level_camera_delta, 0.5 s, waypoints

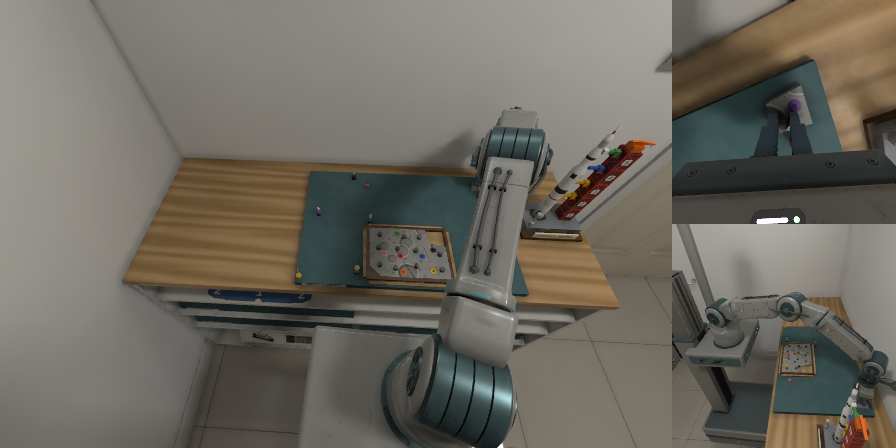R 470 712 667, -1 100 0, 93 1 -36, 13. Base. Camera 756, 0 82 57, 100 0 0

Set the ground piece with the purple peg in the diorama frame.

R480449475500478500487
